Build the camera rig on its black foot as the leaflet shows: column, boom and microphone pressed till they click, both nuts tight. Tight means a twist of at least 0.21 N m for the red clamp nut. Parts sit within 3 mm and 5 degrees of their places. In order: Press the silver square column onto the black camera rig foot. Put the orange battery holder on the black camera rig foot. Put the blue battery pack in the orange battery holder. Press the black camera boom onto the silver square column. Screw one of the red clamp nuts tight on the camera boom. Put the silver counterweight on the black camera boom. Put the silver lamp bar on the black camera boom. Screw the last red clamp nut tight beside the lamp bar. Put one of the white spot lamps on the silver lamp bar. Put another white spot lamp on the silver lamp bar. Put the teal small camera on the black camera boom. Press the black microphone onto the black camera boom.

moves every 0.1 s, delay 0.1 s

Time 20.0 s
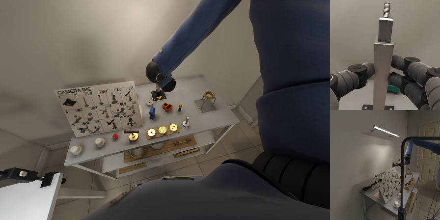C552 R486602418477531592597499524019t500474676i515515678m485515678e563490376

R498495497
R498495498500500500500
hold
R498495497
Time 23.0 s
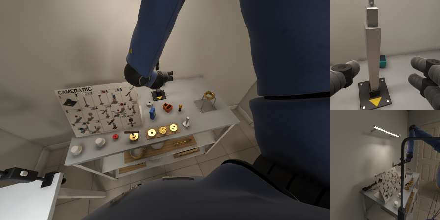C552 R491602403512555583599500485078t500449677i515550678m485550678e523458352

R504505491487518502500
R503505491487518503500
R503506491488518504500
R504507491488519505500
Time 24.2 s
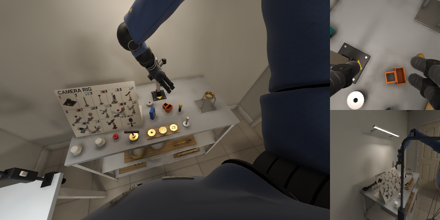C552 R498615392532592520553500415078t500449677i515550678m485550678e555470365

R505513494493521513500
R505513493495521514500
R505514492496522515500
R505513492497522516500
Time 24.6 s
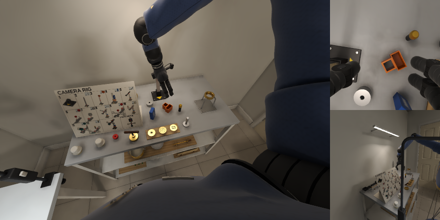C552 R500621390519598505526500404078t500449677i515550678m485550678e577481369

R506514492498522516500
R505514491500523516500e561531496
R505515490501523516500e559531493
R505514490502522516500
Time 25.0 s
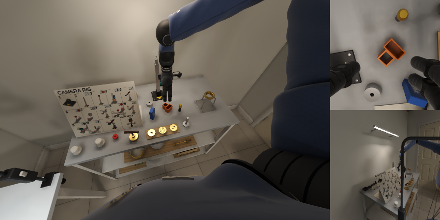C552 R501628387496600501492501400078t500449677i515550678m485550678e602494368

R506515490504522516500
R505515490506522515500
R504514490506521514500
R504513490507520513500e545545487
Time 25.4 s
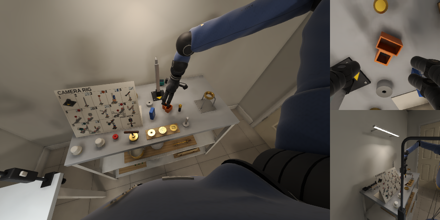C552 R503635383476596512459501409078t500449677i515550678m485550678e623508363

R504512491507518512500e538546488
R503509493505513509500
R501504495504508506500
R499502497
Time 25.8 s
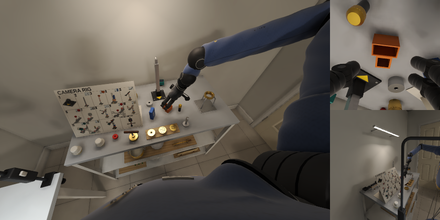C552 R505639381466591526439500421078t500449677i515550678m485550678e633521360

hold
R499499498500500500500
hold
R500498499
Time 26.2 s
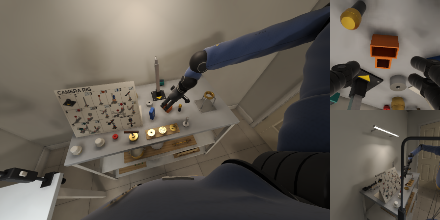C552 R505640381466590527437500422078t500449677i515550678m485550678e634521360

hold
hold
R499498500
R499498501
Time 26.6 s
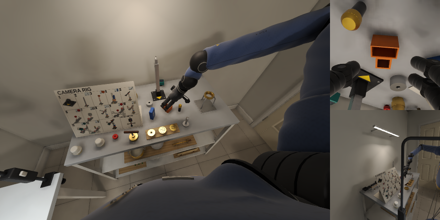C552 R505640381465590527437500422078t500449677i515550678m485550678e634521360

hold
hold
hold
R499505499t500505500i500495500m500495500
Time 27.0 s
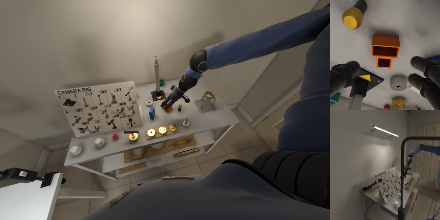C552 R505639381465590527437500422078t500449677i515550678m485550678e634521360

R500513499500501499500
R500520498t500505500i500495500m500495500
R500523498500501500500t500505500i500495500m500495500e498514504
R500522499t500505500i500495500m500495500e499514503
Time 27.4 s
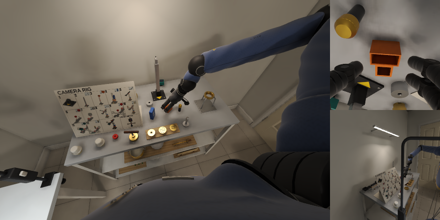C552 R505648381467590527436500423067t500455677i515544678m485544678e632526362

R499517499t500505500i500495500m500495500
R499510498501500500500t500505500i500495500m500495500
R500505498t500505500i500495500m500495500
R500501499t500505500i500495500m500495500
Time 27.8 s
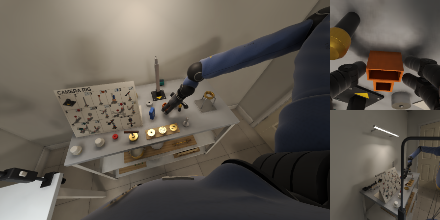C552 R505653381467590528436500423055t500461677i515538678m485538678e631530363

Rt500505500i500495500m500495500
R499499499t500501500i500499500m500494500
Rt500505499i500496499m500496499
Rt500516495i500488497m500489497
Rt500526492i500481495m500482495
Rt500528490i500479494m500479494
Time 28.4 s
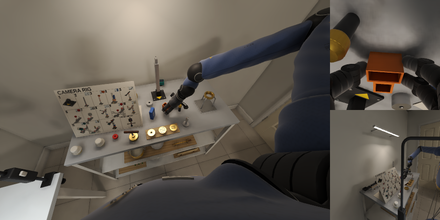C552 R505654381467590528436500423048t500464676i515535678m485535678e632530363

Rt500528491i500478494m500478494
hold
hold
R499495499
R499490499
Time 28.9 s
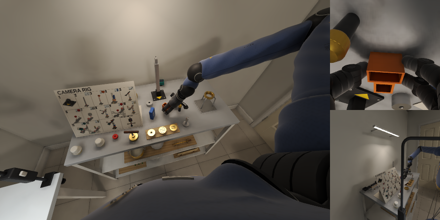C552 R505653381467590528436500423047t500465676i515535678m485535678e632530363

R498480501500498500500
R496469503500495500500
R495458508500491500500e509478488
R493451511500487500500e510474486
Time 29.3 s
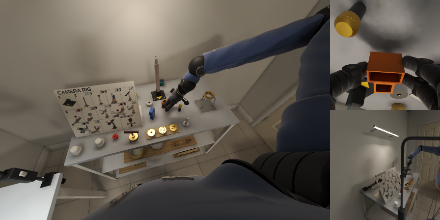C552 R504641383464590526442500419047t500465676i515535678m485535678e634523360

R492447514500484500500e510475485
R492446515500483500500e508478486
R493446516499483500500e505480488
R493446517499483500500e503479490
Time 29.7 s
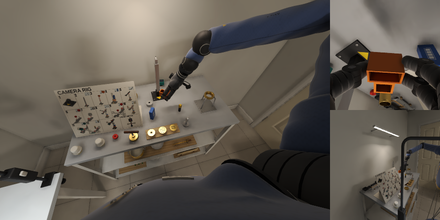C552 R501618389459590516464500407047t500465676i515535678m485535678e637512354

R493446517500483500500e499478492
R492446517500483500500e496478494
R492447518500484500500e492480497
R491447519500484500500e487478499
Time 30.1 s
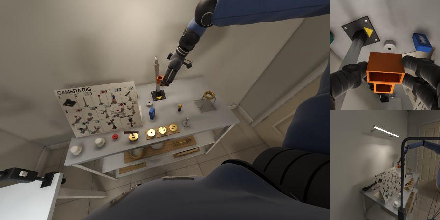C552 R498595397456590505489500401047t500465676i515535678m485535678e635501352

R489448520500483500500e482476502
R487450520500483500500e477475504
R485454521500484500500e472476507
R484460520500486500500e470478508
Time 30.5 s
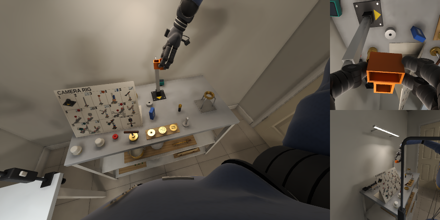C552 R493574406456590494514500401047t500465676i515535678m485535678e625490353

R486470516500490500500
R489482510501494499500
R494492504
R498496500500500500500
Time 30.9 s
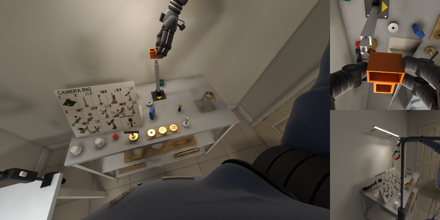C552 R489566411458590489525500403047t500465676i515535678m485535678e617484355

hold
hold
hold
hold
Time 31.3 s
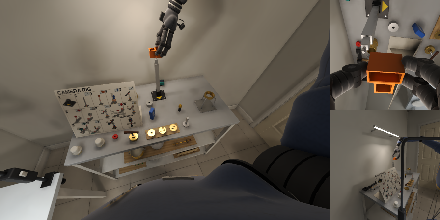C552 R489565411458590489525500403047t500465676i515535678m485535678e617484355

R498499498
hold
R499499498
hold
R499499498
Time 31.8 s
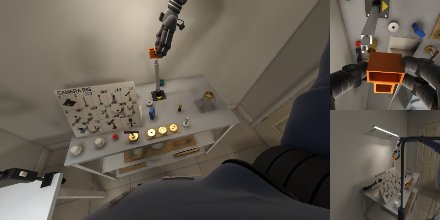C552 R489566411458590489525500403047t500465676i515535678m485535678e617484355

hold
R500499502
R502500509
R504502518500499500500
R506505526
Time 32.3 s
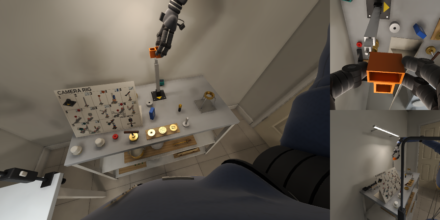C552 R490566415458590489525500403047t500465676i515535678m485535678e615484356

R505510525501500500500
R503516516
R502521506e500511506
R501525501e502513506
